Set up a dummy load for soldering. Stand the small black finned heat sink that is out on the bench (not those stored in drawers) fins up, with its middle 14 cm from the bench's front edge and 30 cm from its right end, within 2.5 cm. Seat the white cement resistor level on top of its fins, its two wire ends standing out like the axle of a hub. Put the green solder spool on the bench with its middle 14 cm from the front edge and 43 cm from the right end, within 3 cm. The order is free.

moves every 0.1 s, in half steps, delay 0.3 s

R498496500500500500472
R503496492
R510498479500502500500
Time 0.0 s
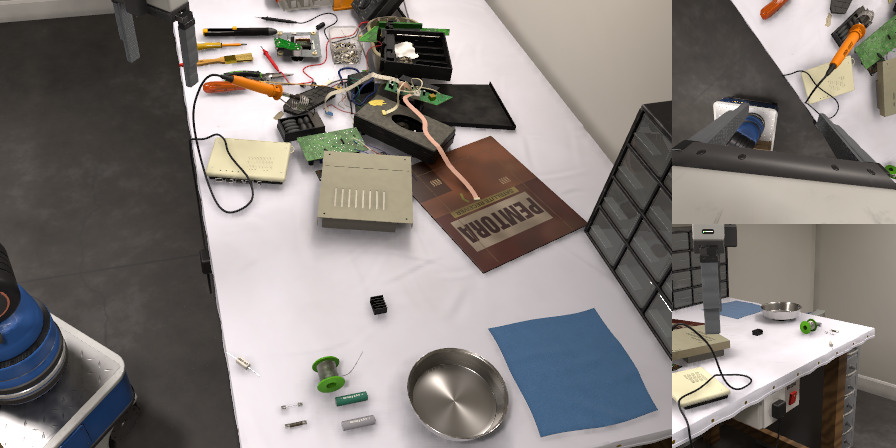C546 R434680519499600499586500449128

R524498458500508500500
R542500436500512498500
R554502421500516498500
R556502415498518500500
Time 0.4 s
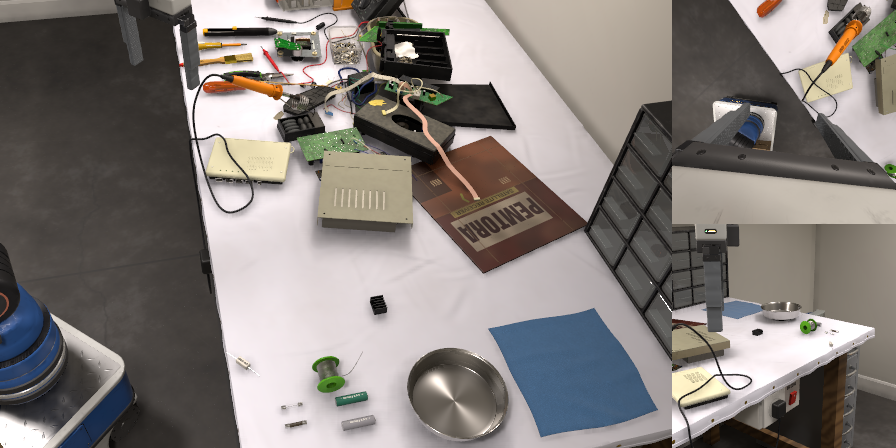C546 R436680516499600499585501448107

R559500413498516500500
R559500413498516498500
R557500413498518498500
R559502413498518498500
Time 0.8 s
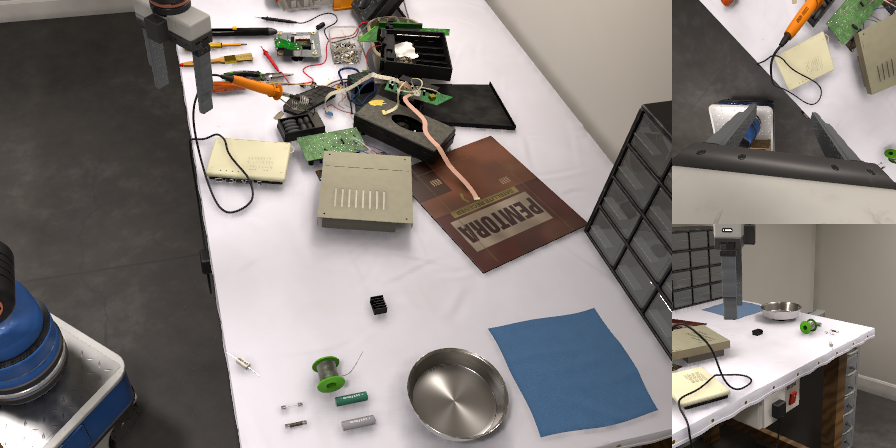C546 R448681499499600500579501438100

R559502411498518498500
R559502411498518498500
R559502413498518498500
R559504413498516500500
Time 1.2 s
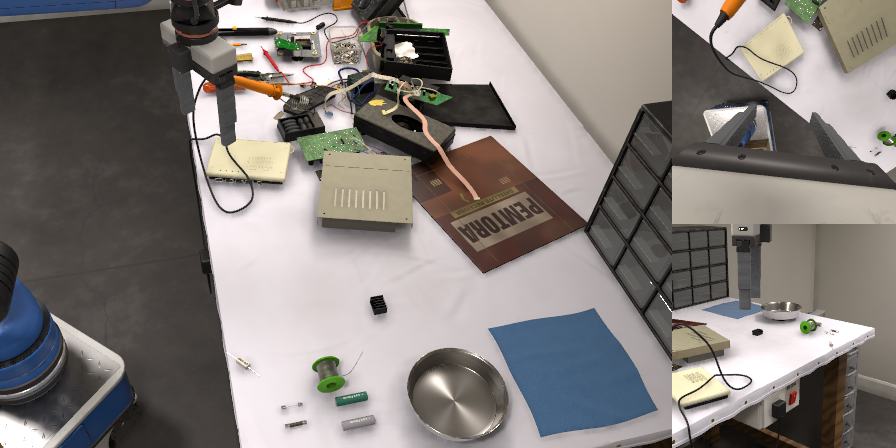C546 R461682480499600501570501429100

R559504413498516500500
R559504413498518498500
R557504413498518498500
R557504413498518500500
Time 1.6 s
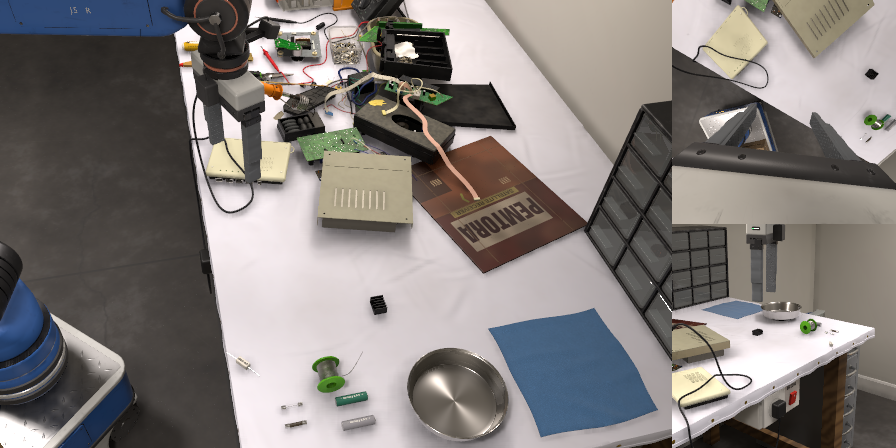C546 R474684461499600501560501420100

R559506413498518500500
R559506413498516498500
R556506415498516498500
R556506415498518498500
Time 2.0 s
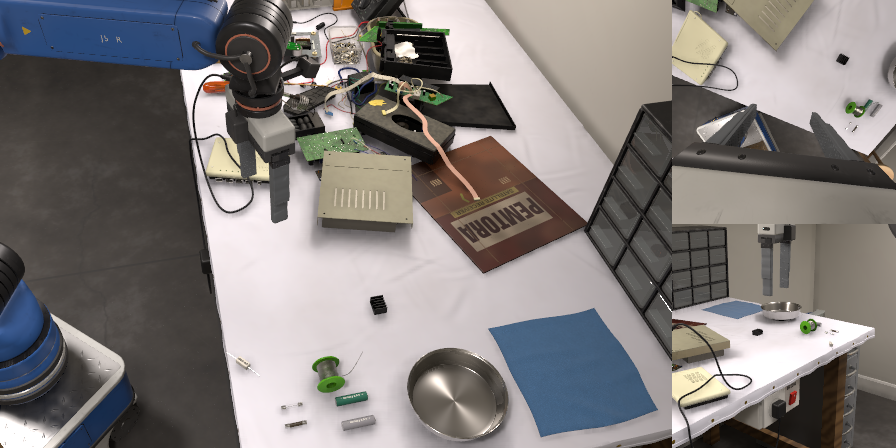C546 R487686442499600501549501413100

R549506424498516500500
R540504438498510500500
R526502458498506498500
R510498481
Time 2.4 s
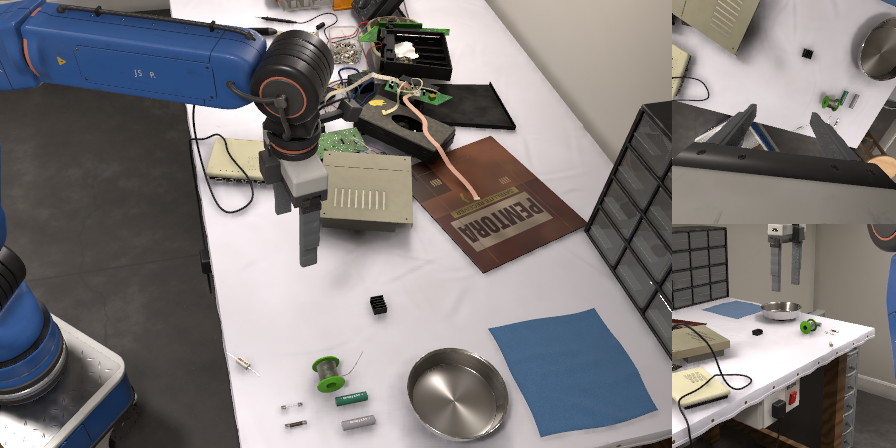C546 R501688424500600500537501407100

R501496494
hold
R498496500
hold
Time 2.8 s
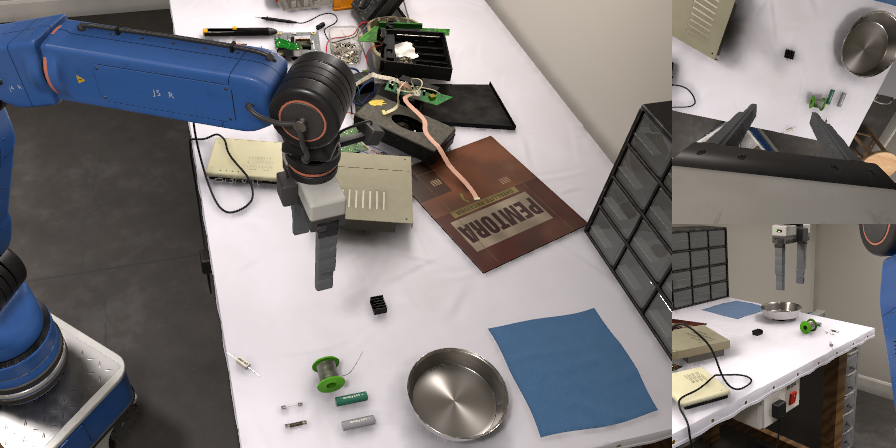C546 R506689416500600500533500406100

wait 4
R496492500
hold
R496494500
hold
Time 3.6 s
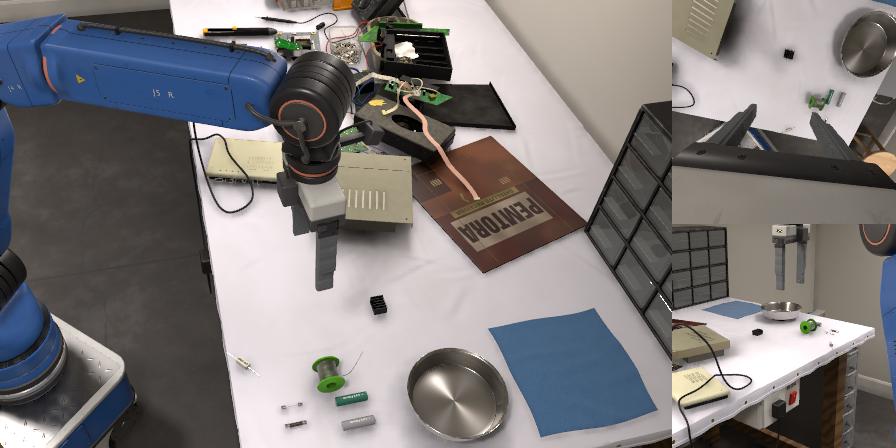C546 R506689416500600500533500406100

hold
R499502490500502500460
R504514476500502500460
R510530459500504500460
R514542443500506500500
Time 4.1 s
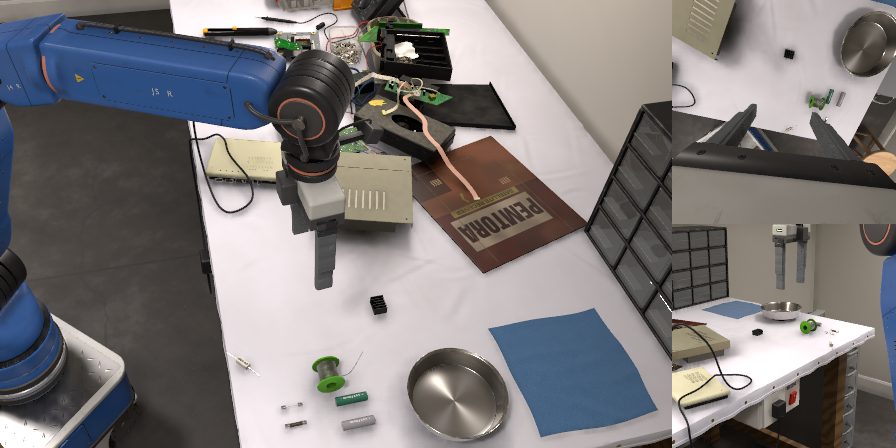C546 R505689416500600500533500406100

R516550433500506500500
R519554429500506500477
R519558431500506500500
R516560439500508498500
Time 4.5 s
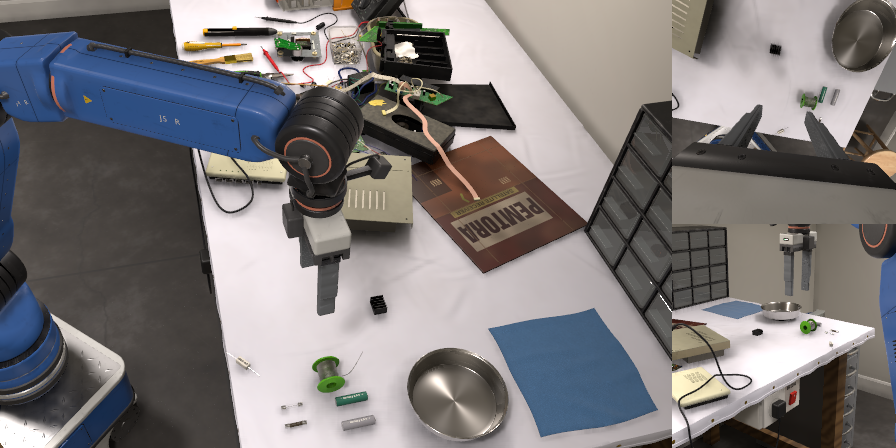C546 R508697406500600500530500405064

R508556459
R502546480498504500500
R501526492
R500508498
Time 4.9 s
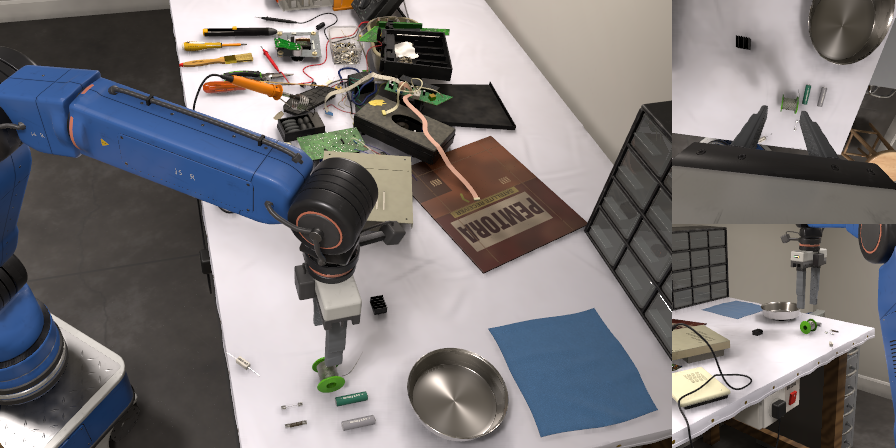C546 R512711393500600501525501403056

R498500500
hold
hold
hold
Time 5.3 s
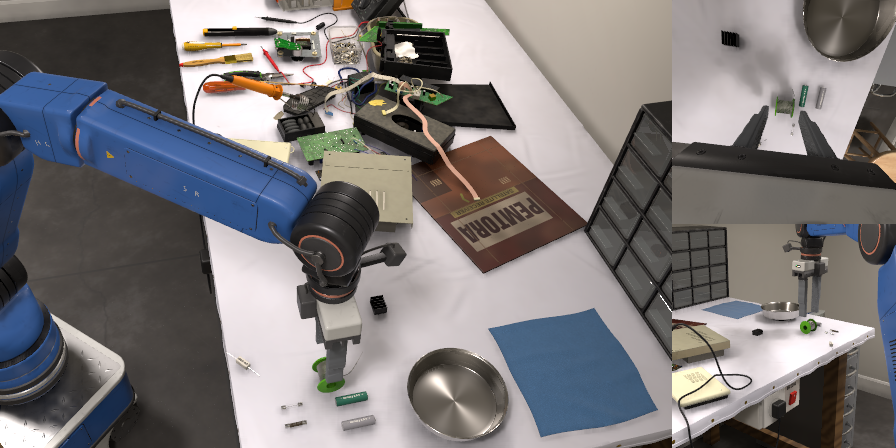C546 R513717391500600500524500403056

R498504500
R498516500500498500500
R498530498500496500500
R498540498500496498500
R498536500
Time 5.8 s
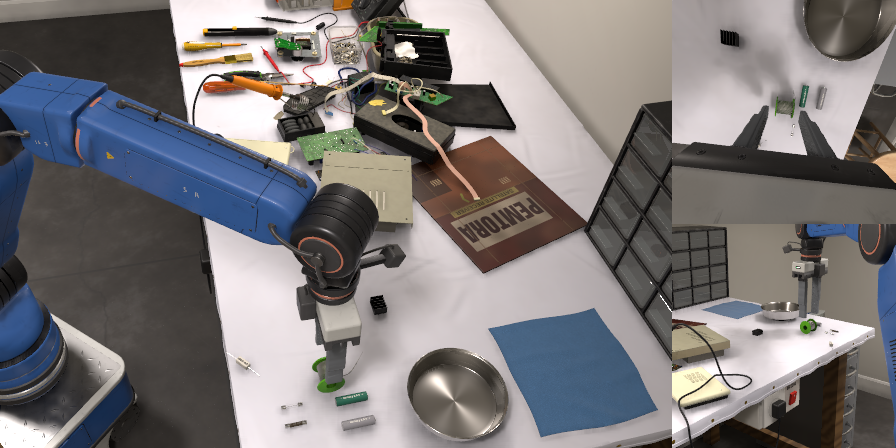C546 R513718391500600500524500403056

R498524500
R498512500
R498502500500500500500
hold
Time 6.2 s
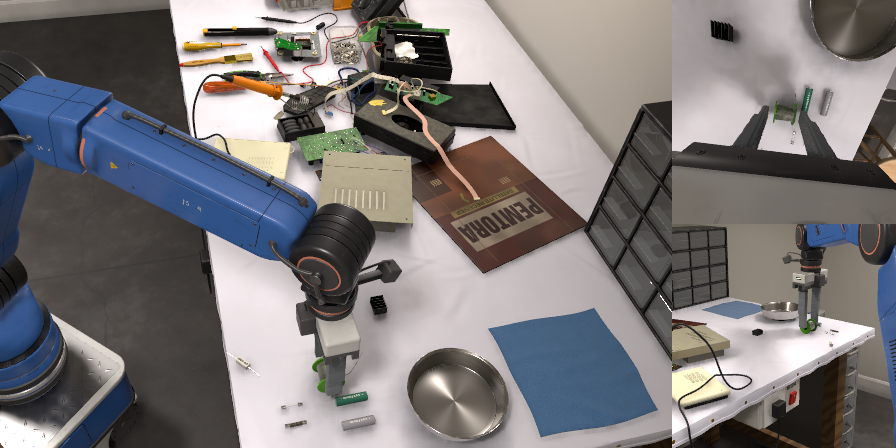C546 R513726391500600500526500403056

hold
R498496498500500500476
hold
hold
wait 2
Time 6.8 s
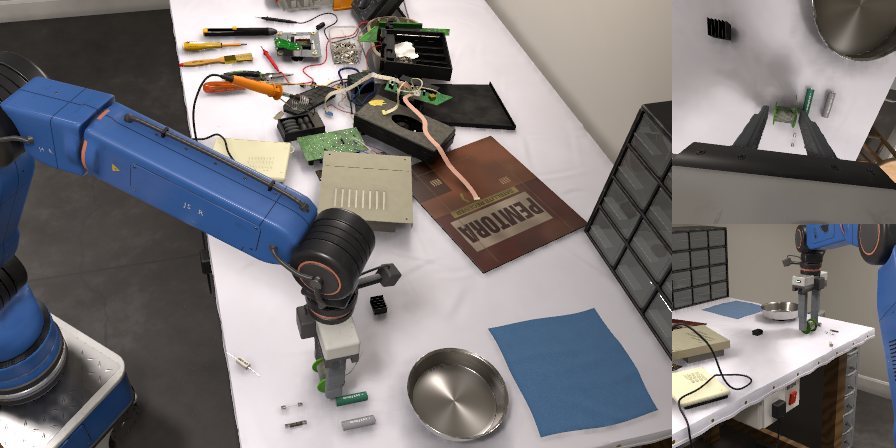C546 R513728391500600500526500403056

hold
R498492500
R498480500
R496466504
R490452525
R483444549
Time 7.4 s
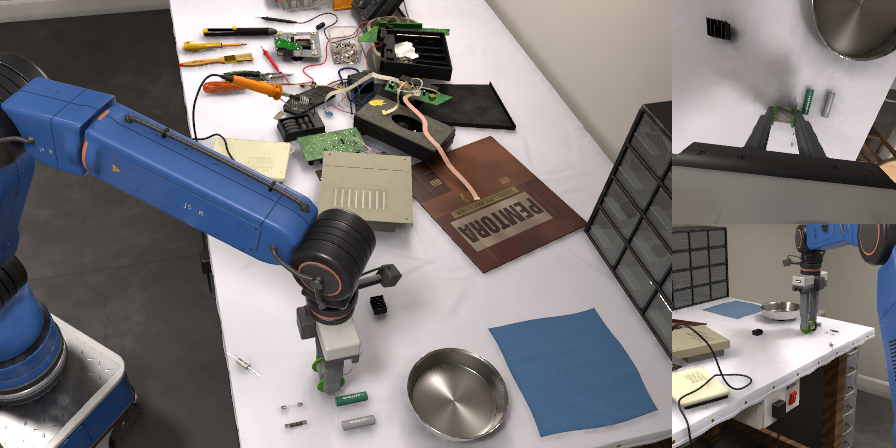C546 R513728391500600500526500403037

R475452572
R470470585
R469484593
R469494593
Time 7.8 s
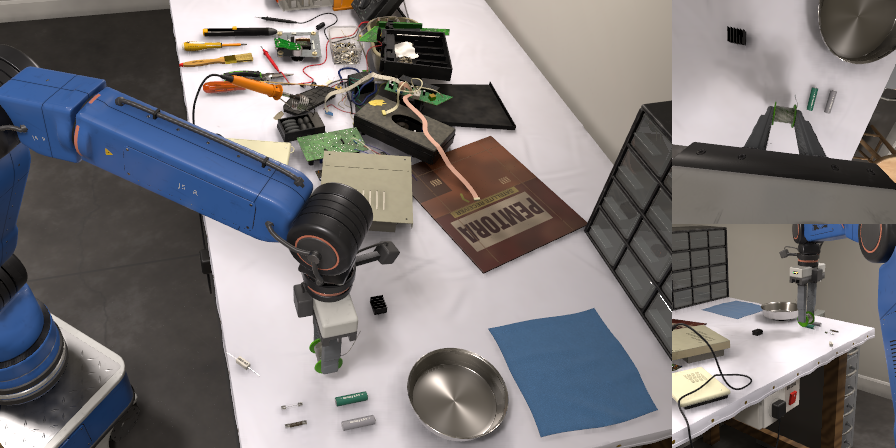C546 R511719396500600500526500403037

R467496593
R467496593
R469498595
R469504593
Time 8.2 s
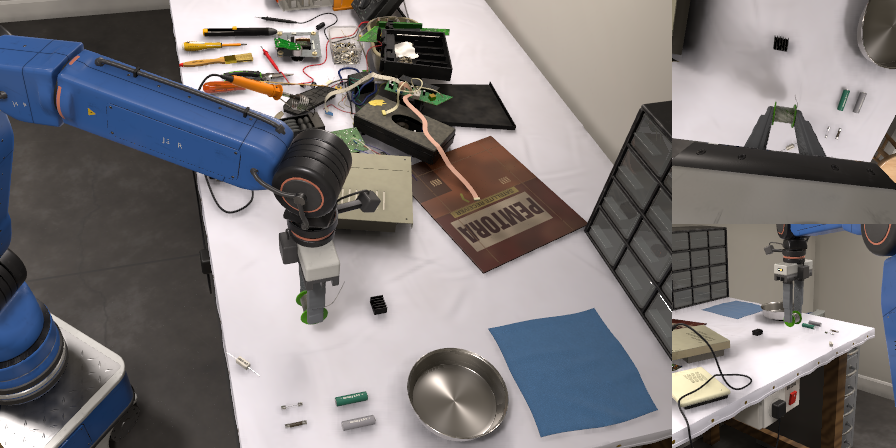C546 R505716416500600499526499403037

R469518587
R475532576
R483538549
R490538519
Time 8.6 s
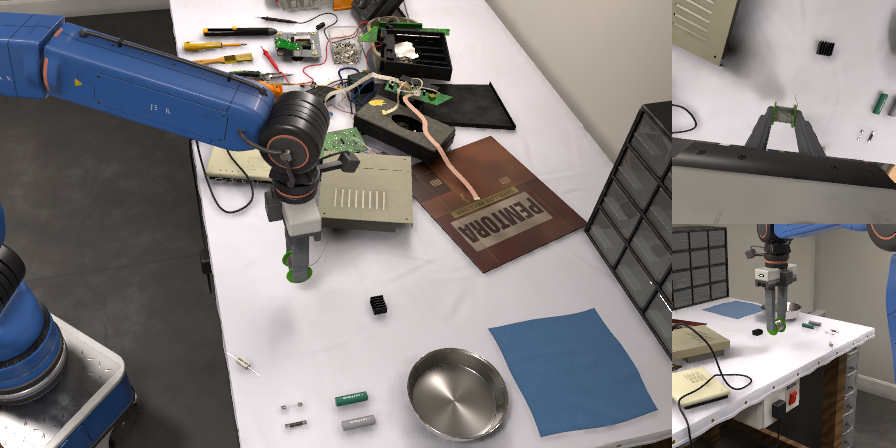C546 R498717437500600499526499403037

R496528504
R498514500
R498502500
R498498500
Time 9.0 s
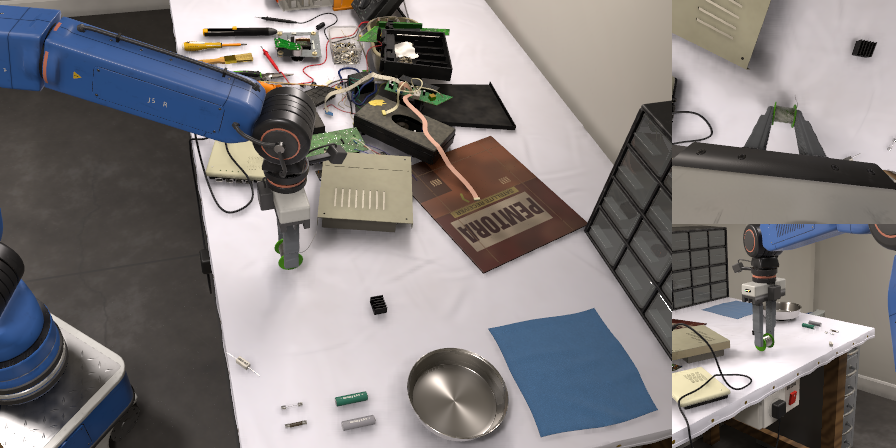C546 R495725448500600499526499403037

hold
hold
R498498500500500500519
hold
hold
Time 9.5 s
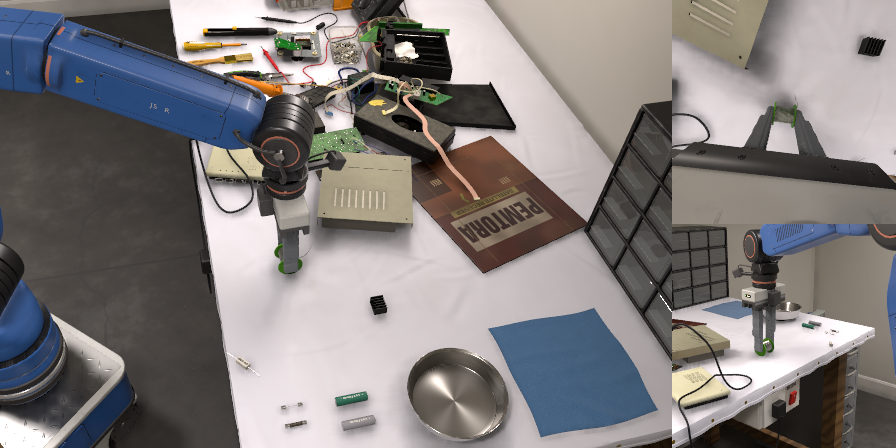C546 R495728448500600500526500403037

hold
hold
hold
R498486500
R498468500
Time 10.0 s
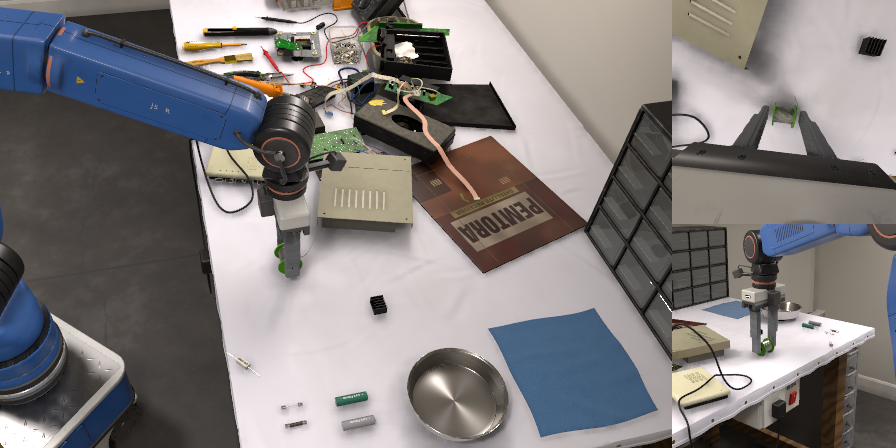C546 R495728448500600500526500403056

R502442496
R509416493
R530418481
R562446464
R587482452
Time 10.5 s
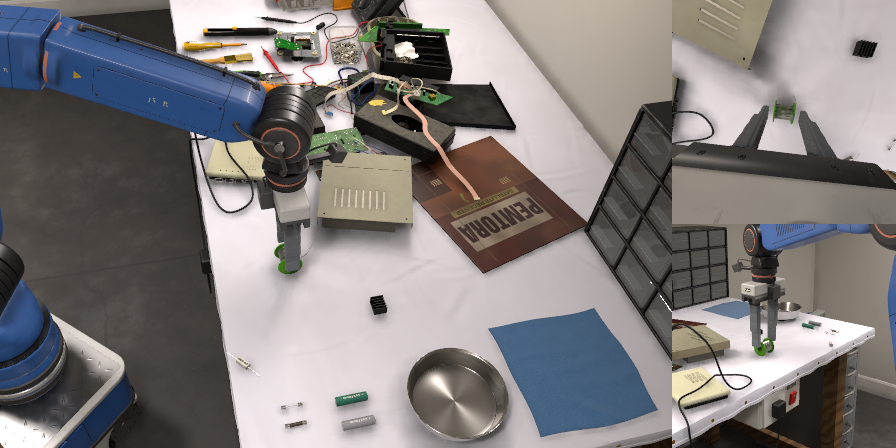C546 R495722448500600500526500403056

R593508449
R593524449
R591534449
R581536454
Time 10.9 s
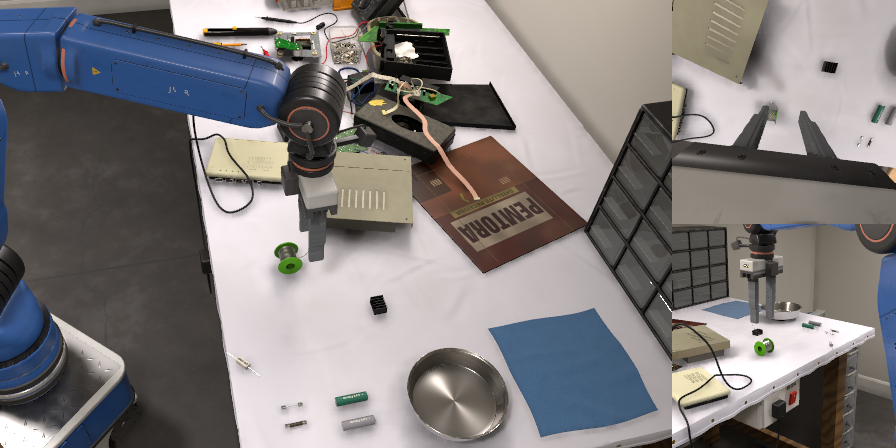C546 R507710441500600500526500403056

R566532462
R544518476
R521506488
R505498494
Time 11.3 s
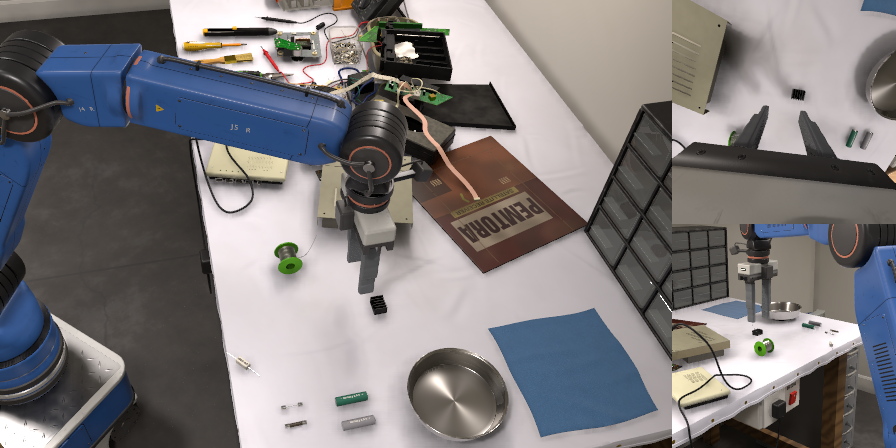C546 R527718431499600500526500403056

hold
hold
hold
R498512500500500498494
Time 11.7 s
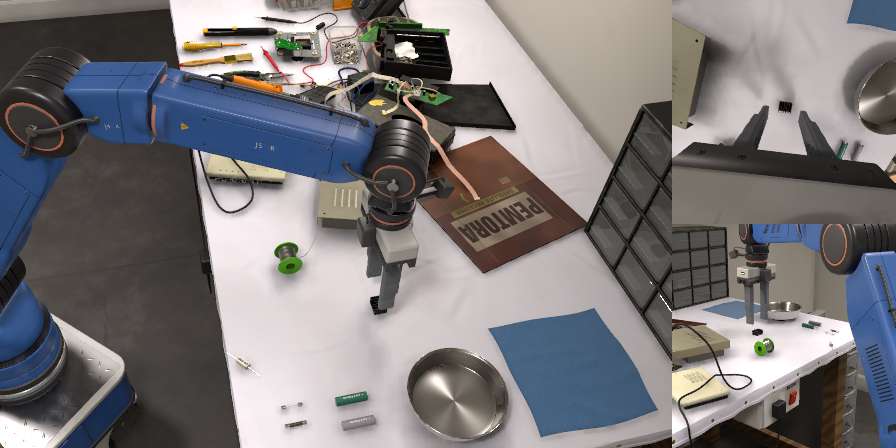C546 R534721427500600500526500403056

R500530498
R498540496
R498538496
R498522498
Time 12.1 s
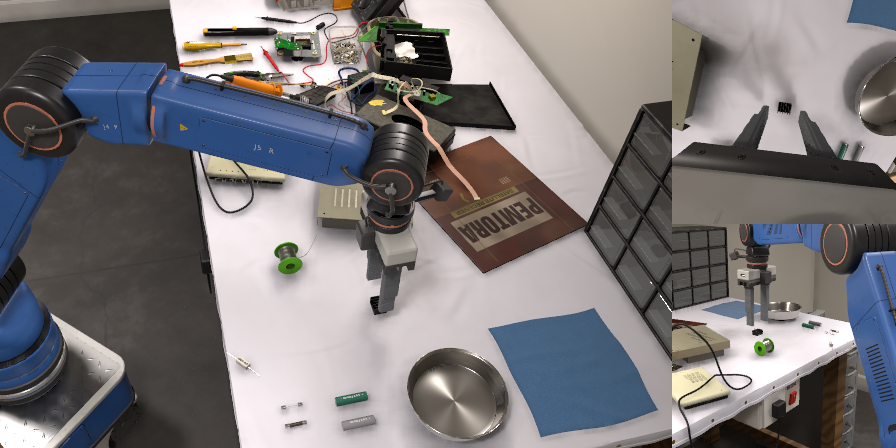C546 R534724427500600500526500403056

hold
R498496500
hold
hold
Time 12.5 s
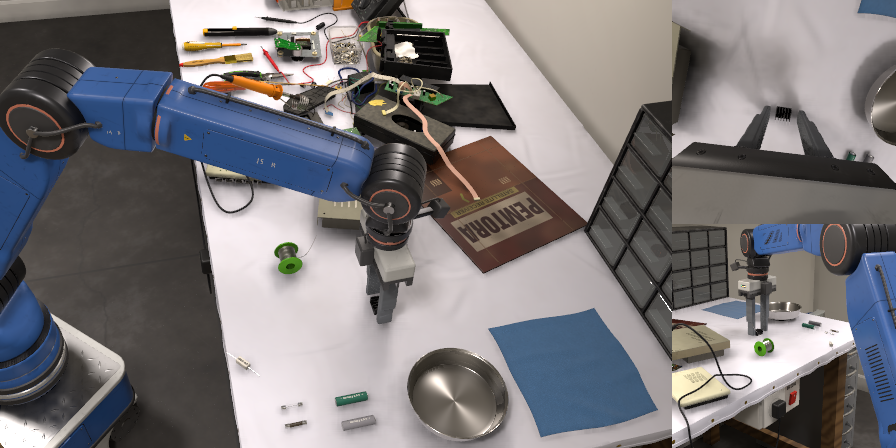C546 R534731427500600500526500403050

R498496500500500500460
R498494500500500500460
R498494500500500500460
hold
hold
R498496500500500500473
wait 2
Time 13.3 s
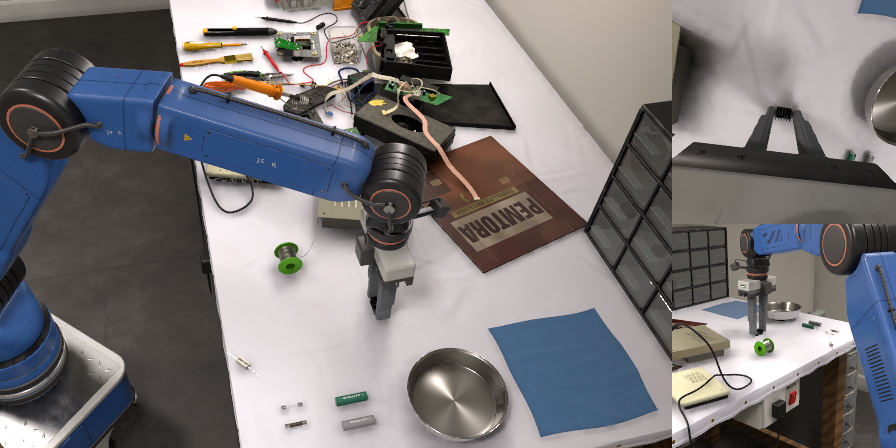C546 R534731427500600500526500403027

R498488500
R498474500
R482462494500496500500
R455458486500490500500
R428466477500484500500
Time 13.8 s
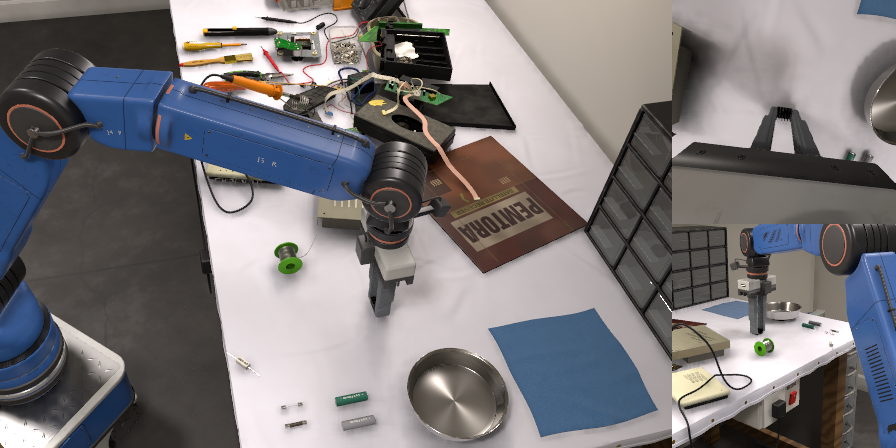C546 R534730427500600500526500403027

R410482471500478500500
R405496469500476500500
R405502469500478500500
R424514475500482502500
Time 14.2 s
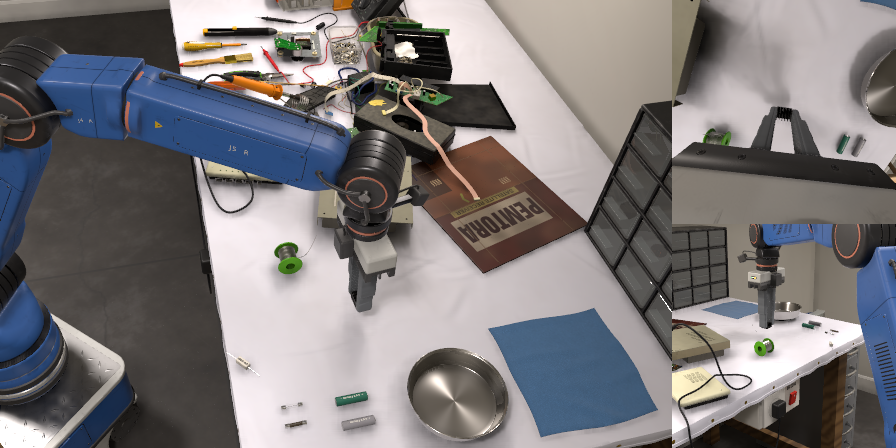C546 R523723423500600500535500406027

R457530486500488502500
R482536494
R494522497
R498508498
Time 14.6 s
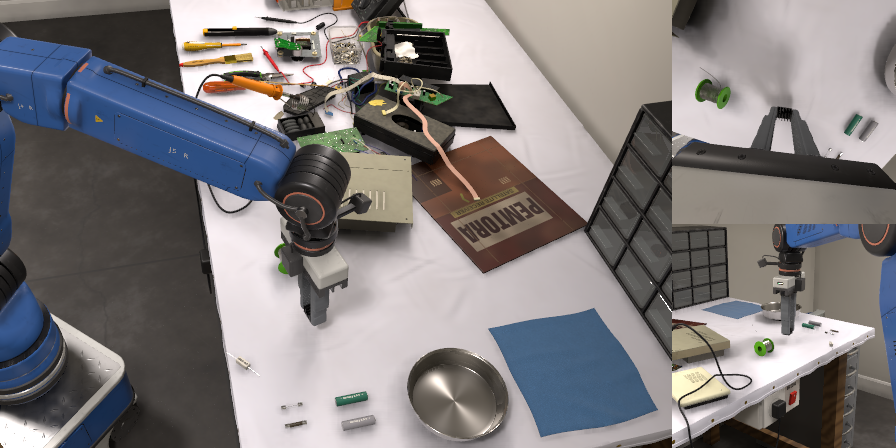C546 R507725418501600500548500412027

hold
hold
R498498500500500500511
hold
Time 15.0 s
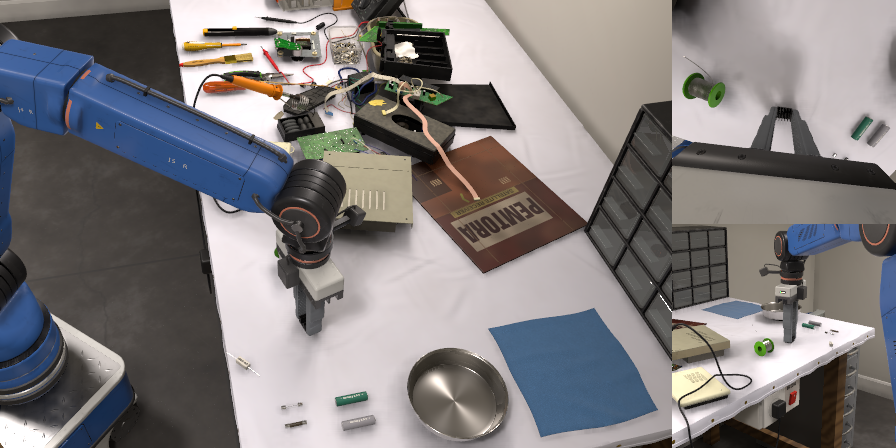C546 R505731417500600500550500413027

hold
hold
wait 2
R498488500
R498472500
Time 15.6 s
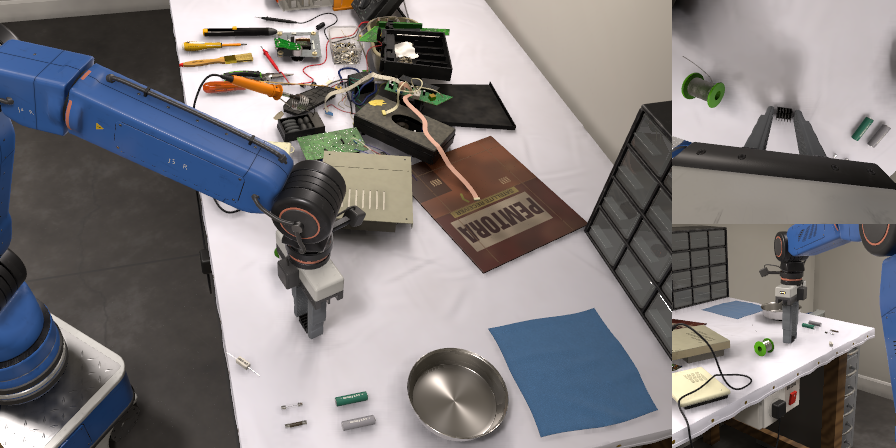C546 R505731417500600500550500413038

R492462495500508500500
R487460491500522500500
R479470486500530500500
R474482481500534500500
R472492479500536500500
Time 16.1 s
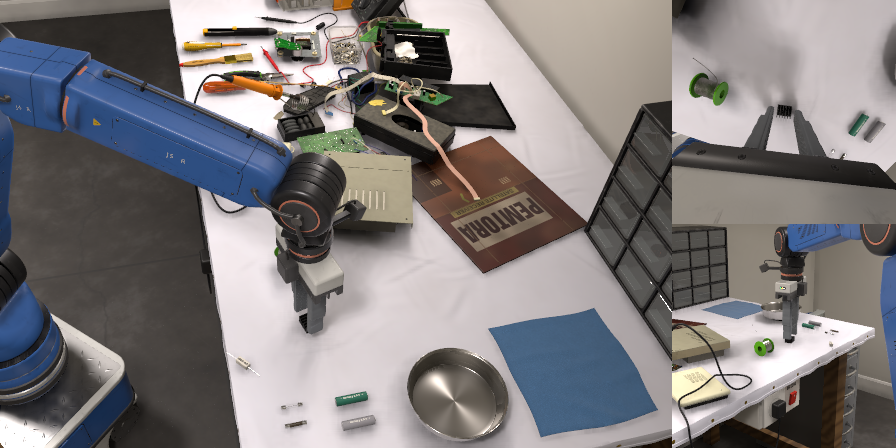C546 R504727417500600500548500412038

R472496479500536500500
R470496479500536500500
R470496479500534500500
R470496479500534500500
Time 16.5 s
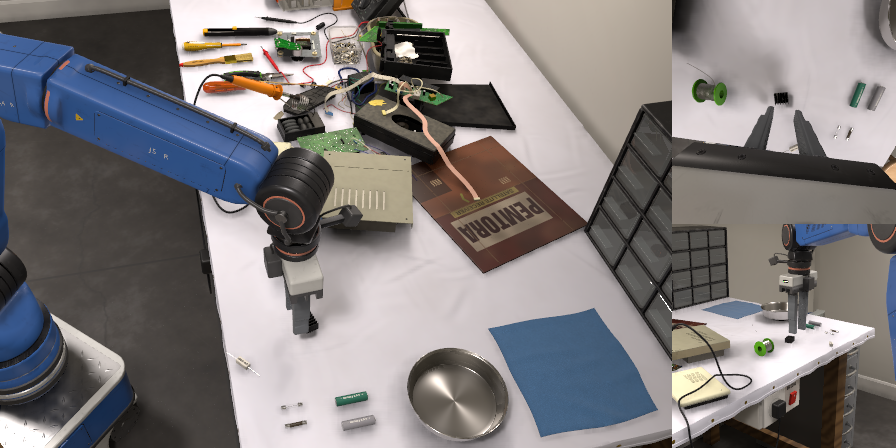C546 R499723413500600500524500403038

R470496479500536500500
R470496479500536500500
R472496479500536500500
R472496477500536500500
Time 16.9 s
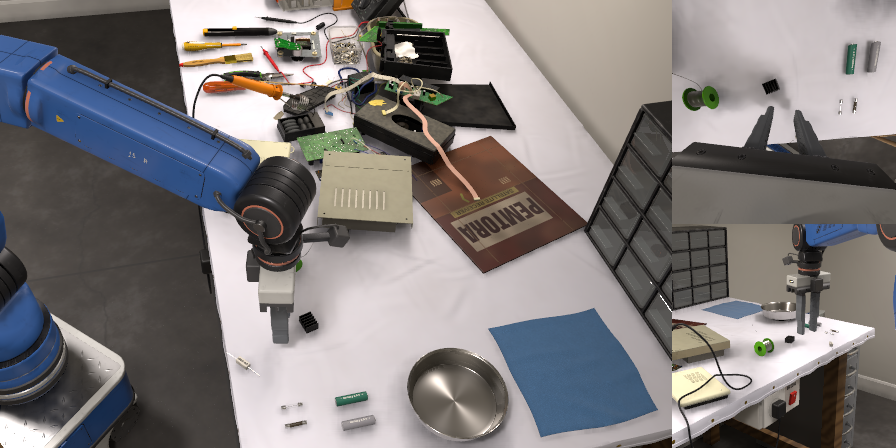C546 R493723408500600500498500400038

R470496477500534500500
R470496479500534500500
R472496479500536500500
R474496479500532500500
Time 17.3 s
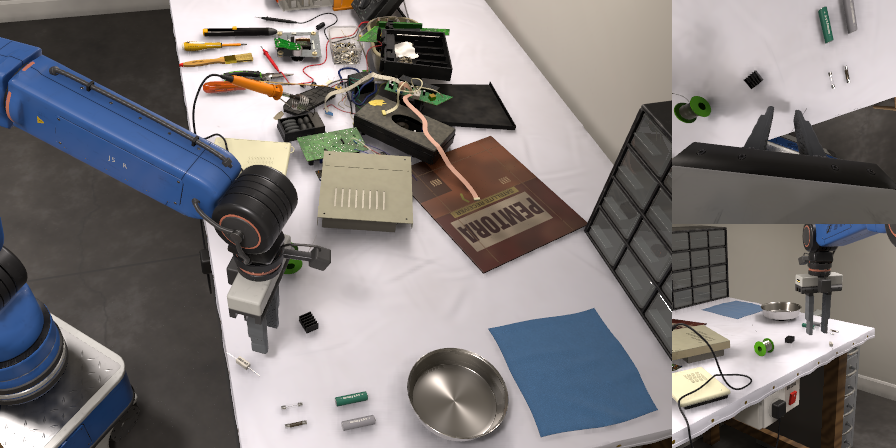C546 R487723404500600500470500405038

R475496484500526500500
R481496488500518500500
hold
R496496498500502500500
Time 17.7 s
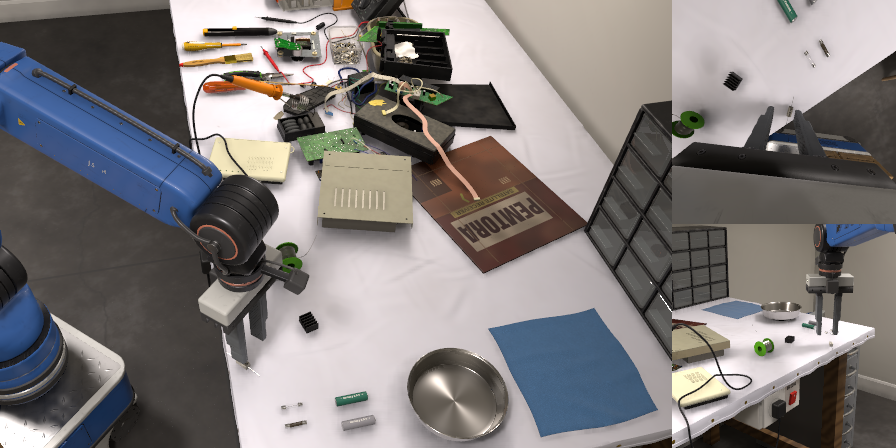C546 R482723399500600500447500415038

hold
hold
hold
R498510498500500500494
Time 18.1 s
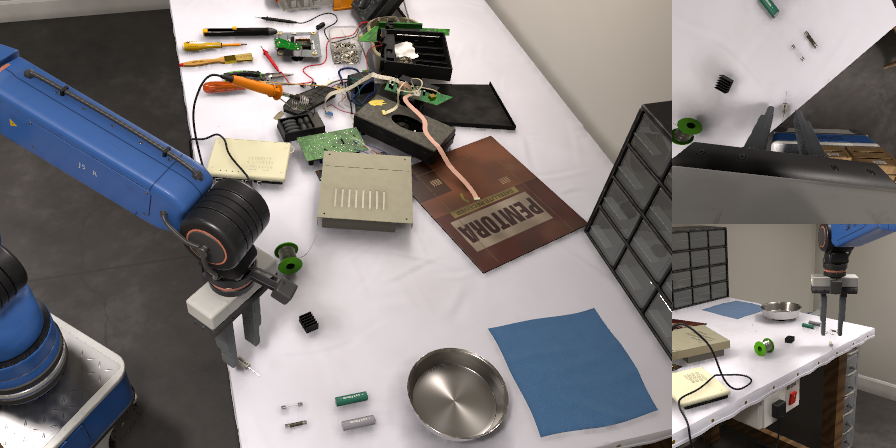C546 R479723398500600500440500420038

R498524498
R498532500
R498530500
R498518500
hold
R498498500
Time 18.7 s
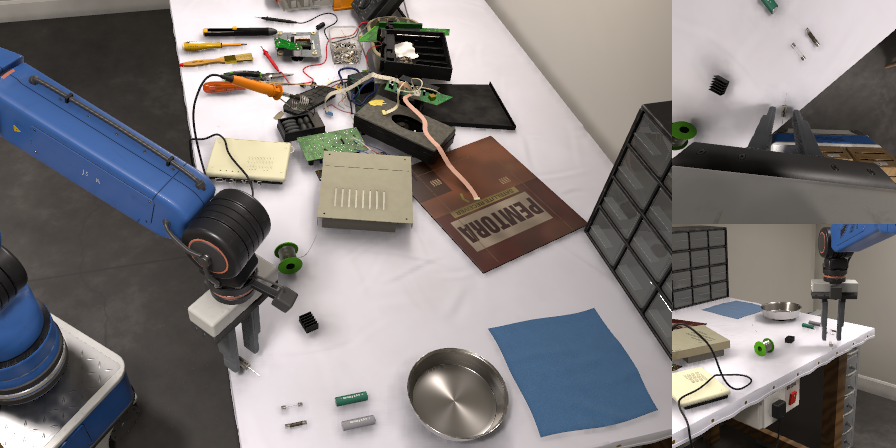C546 R480728398500600500440500420032

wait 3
R498496498500500500468
hold
R498496500
hold
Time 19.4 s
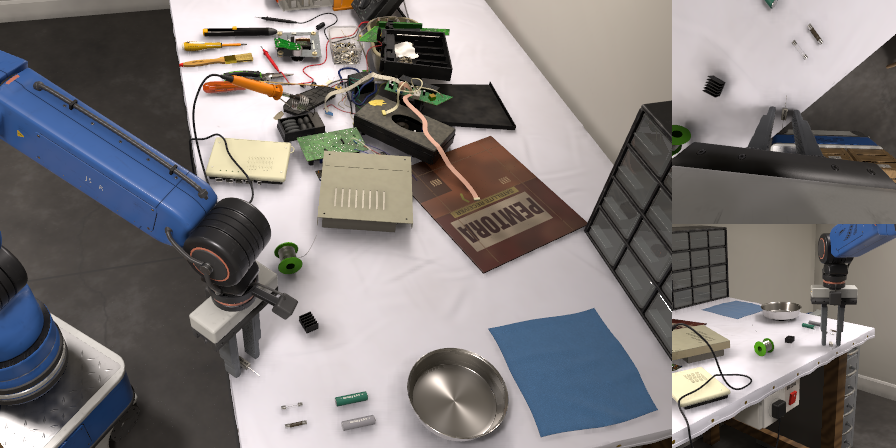C546 R480731398500600500440500420032

hold
hold
hold
hold
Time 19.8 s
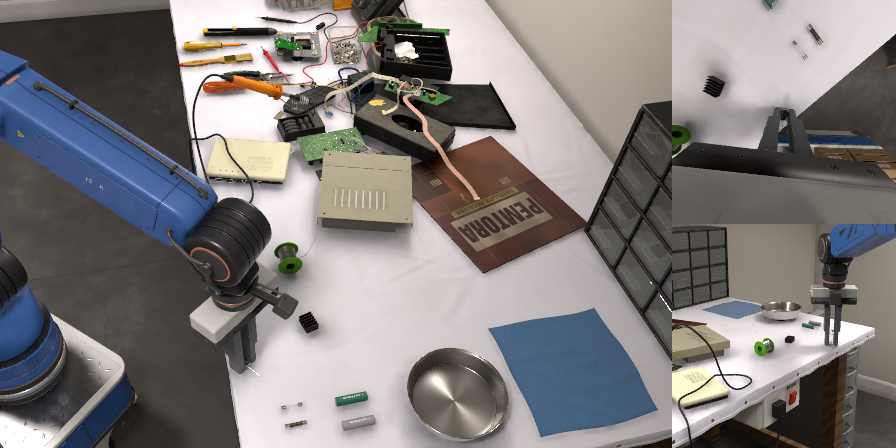C546 R480731397500600500440500420009

R498488500
R498474500
R509462509500506500500
R532456525500518500500
R552462541500528500500
R567478553502532500500
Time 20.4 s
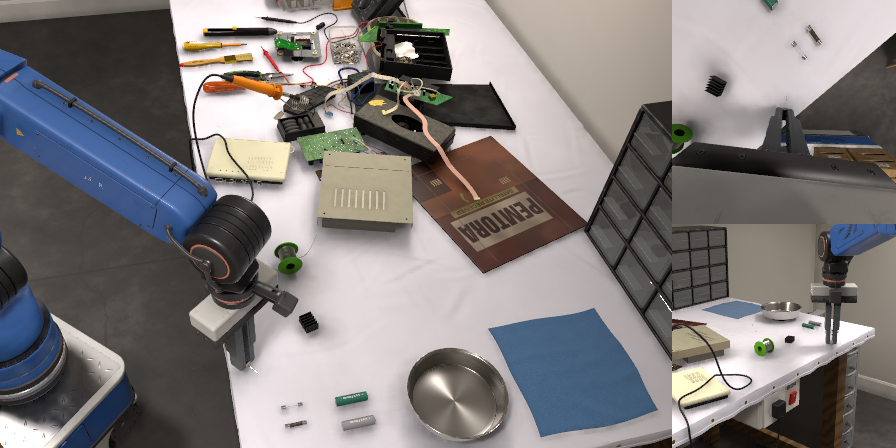C546 R480730398500600500440500420008

R573488557502534498500
R575492559502534498500
R561500550500528498500
R541520532500518498500
